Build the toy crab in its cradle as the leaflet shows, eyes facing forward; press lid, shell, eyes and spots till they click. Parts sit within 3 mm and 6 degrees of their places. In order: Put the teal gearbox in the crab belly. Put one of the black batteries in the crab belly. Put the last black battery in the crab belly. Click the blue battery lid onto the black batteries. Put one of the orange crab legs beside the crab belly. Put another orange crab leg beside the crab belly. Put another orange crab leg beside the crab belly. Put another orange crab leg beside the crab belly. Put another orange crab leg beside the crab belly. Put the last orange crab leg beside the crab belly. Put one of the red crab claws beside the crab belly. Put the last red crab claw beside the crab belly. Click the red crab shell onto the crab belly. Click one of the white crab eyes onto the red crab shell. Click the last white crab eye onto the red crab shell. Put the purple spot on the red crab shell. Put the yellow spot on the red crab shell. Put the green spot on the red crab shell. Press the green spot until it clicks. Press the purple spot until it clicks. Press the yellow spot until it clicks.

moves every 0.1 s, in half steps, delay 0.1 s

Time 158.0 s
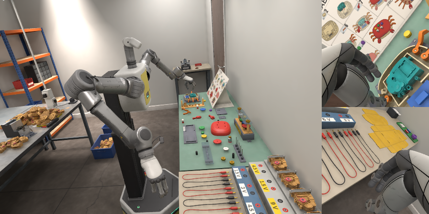C523 R478659414500600500535500406023t515531634i526570636m507570635r489543571e407550462 L555674765507597521406500533039t514477634i525422636m507422636r489457571e461570755

L466498362490548504500
L468498361489550506500
L468498361489550506500
L470498361491550506500
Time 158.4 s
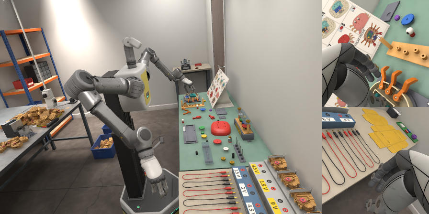C523 R478659413500600500535500406023t515531634i526570636m507570635r489543571e407550462 L550674740510599514420499559039t514477634i525422636m507422636r489457571e461568754

L468500361491550507500
L470498361491550509500
L468500361491550509500e523550506
L470500361494550511500
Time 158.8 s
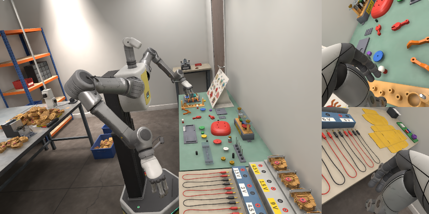C523 R478659413500600500535500406023t515531634i526570636m507570635r489543571e407550462 L544674711508599506445499583039t514477634i525422636m507422636r489457571e465569754

L470502363494548511500
L475510370496546511500
L476528386496540511500
L482546414497530507500
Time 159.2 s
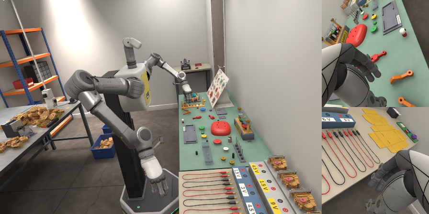C523 R478659413500600500535500406023t515531634i526570636m507570635r489543571e407550462 L537676681502600501478499597039t514477634i525422636m507422636r489457571e476586754

L490560449499518504500
L495558479498508502500
L497540494
L498520498
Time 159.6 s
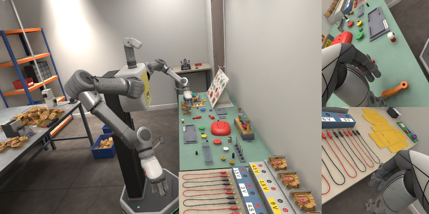C523 R478659413500600500535500406023t515531634i526570636m507570635r489543571e407550463 L536687674500600500486500599039t514477634i525422636m507422636r489457571e482596752

hold
L498502500
hold
hold
hold
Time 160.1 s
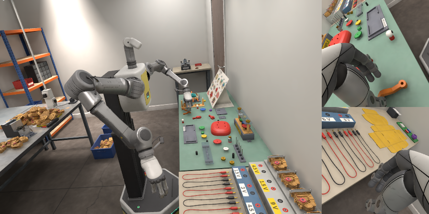C523 R478659413500600500535500406023t515531634i526570636m507570635r489543571e407550463 L536688674500600500486500599039t514477634i525422636m507422636r489457571e482599752

hold
L498498502
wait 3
L500504500t501496500i500504500m500504500
L498510500t501495500i500505500m500505500
L498518500t501495500i500505500m500505500
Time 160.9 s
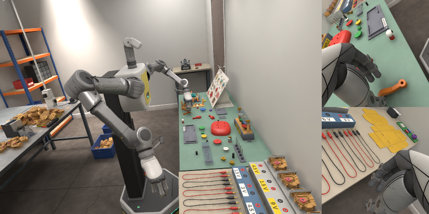C523 R478659413500600500535500406023t515531634i526570636m507570635r489543571e407550463 L536689674500600500486500599032t515474634i525425636m507425636r489457571e482599752

L498522500t501496500i500506500m500505500
L498524500t501496500i500505500m500505500
L498524498t501496500i500506500m500505500
L498518500t501496500i500506500m500506500
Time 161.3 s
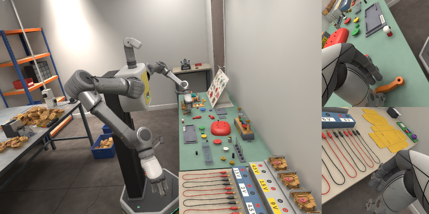C523 R478659413500600500535500406023t515531634i526570636m507570635r489543571e407550463 L536694674500600500486500599021t515469634i525432636m507431636r489457571e483603751

L498512500t501496500i500506500m500506500
Lt501496500i500506500m500506500
L498502500t501496500i500506500m500506500
Lt501496500i500506500m500506500
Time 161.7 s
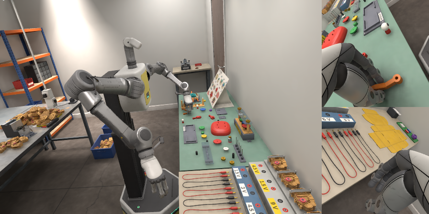C523 R478659413500600500535500406023t515531634i526570636m507570635r489543571e407550463 L536696674500600500486500599009t516464634i525439636m507438636r489457571e483604751

Lt500501500i500503500m500506500
Lt500495498i500503498m500502498
Lt501488496i499505497m499504497r500499497
Lt502480494i498507497m499505496r500500497
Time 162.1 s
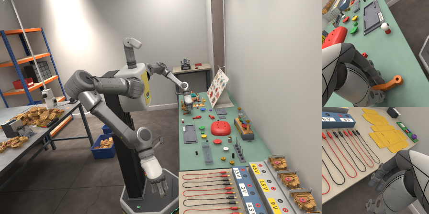C523 R478659413500600500535500406023t515531634i526570636m507570635r489543571e407550463 L536696674500600500486500599008t516465634i526441635m507441636r489457571e483604751

Lt502482494i498508497m499507496r500500497
L498496500t502483495r500500497
L498490500t501484494i498510496m500508496r500500497
L500478502t501484495r500500497
